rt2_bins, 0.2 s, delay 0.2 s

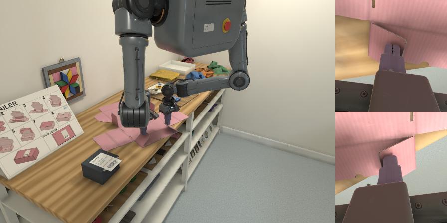R 247 -93 896, 0 0 -100, 0 -100 0, 0. L 245 78 897, 0 0 -100, -1 -100 0, 0. Base. Camera -616 671 1586, 66 -58 -47, -65 -76 3

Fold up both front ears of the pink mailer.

0 153 110 130 128 128 128 252 152 146 129 128 128 128 241 128 128 128
